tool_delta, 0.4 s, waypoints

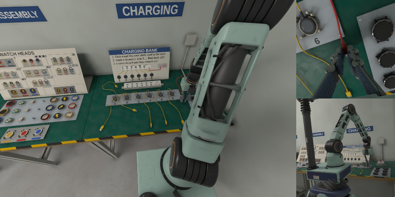R 248 608 458, 0 100 1, 100 0 4, 10. Base. Camera 650, 0 79 61, 100 0 0

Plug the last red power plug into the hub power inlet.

R476515502501499447490 B500500500
